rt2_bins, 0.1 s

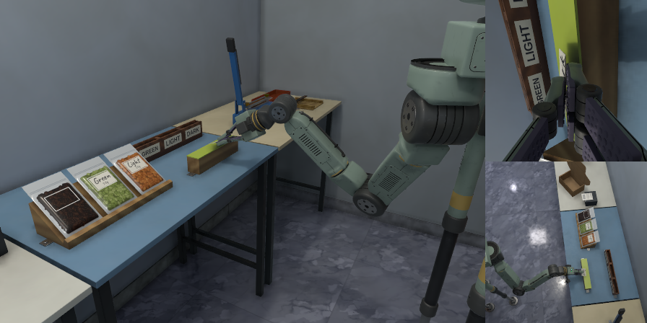R 784 -248 87, 82 -18 -54, -50 23 -84, 0. Base. Camera 377 769 484, 29 -87 -40, -95 -32 0

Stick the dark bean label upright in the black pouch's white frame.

0 131 136 137 123 132 132 255 128 128 128
